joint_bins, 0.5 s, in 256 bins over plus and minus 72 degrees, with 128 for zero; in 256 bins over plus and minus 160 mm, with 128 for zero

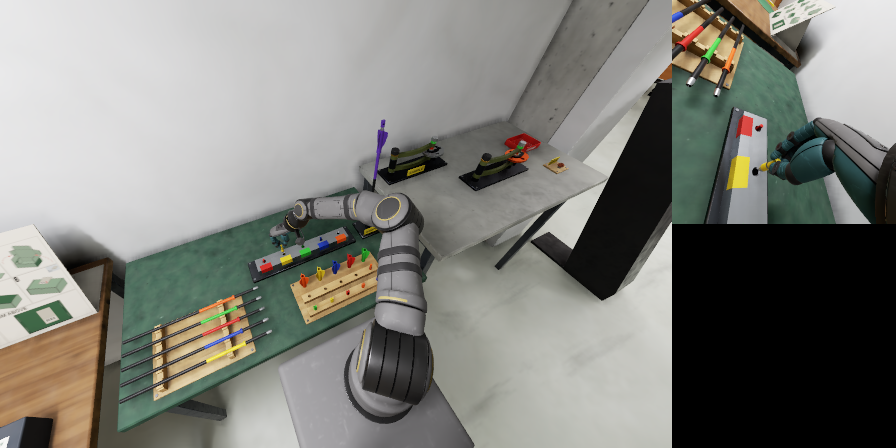R joints 40 75 56 83 -38 28 -47, 570 71 88, 0 0 -100, 56 83 0, 0, tips 13 33 104, 20 46 105, 6 41 105. Torso joints 588. Base. Camera 10 125 825, 59 -28 -76, -43 -90 0

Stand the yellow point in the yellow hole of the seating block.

127 133 126 125 127 126 126 0 128 128 128 128 128 128 128 128 128 128 128 128 128
